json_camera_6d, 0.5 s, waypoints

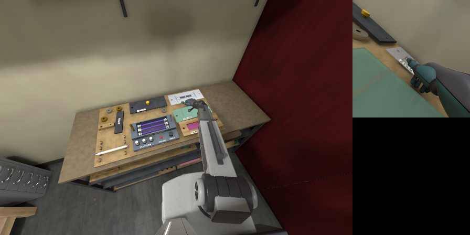R 113 -98 1096, -10 40 91, -38 -86 34, 0, tips 65 96 80, 22 63 102, 5 64 108, -12 60 103, -31 72 106. Base. Camera 1658, 0 -60 -80
{"arm": {"position": [0.113, -0.098, 1.096], "rotation": [-0.918, 0.314, -0.243, -0.384, -0.860, 0.336], "gripper": 0.000, "thumb": [0.065, 0.096, 0.080], "index": [0.022, 0.063, 0.102], "middle": [0.005, 0.064, 0.108], "ring": [-0.012, 0.060, 0.103], "little": [-0.031, 0.072, 0.106]}, "base": [0.000, 0.000, 0.000]}

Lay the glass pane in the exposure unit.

{"arm": {"position": [0.113, -0.091, 1.105], "rotation": [-0.918, 0.314, -0.243, -0.384, -0.860, 0.336], "gripper": 0.000, "thumb": [0.065, 0.096, 0.080], "index": [0.022, 0.062, 0.102], "middle": [0.005, 0.065, 0.108], "ring": [-0.012, 0.060, 0.103], "little": [-0.032, 0.082, 0.106]}, "base": [0.000, 0.000, 0.000]}
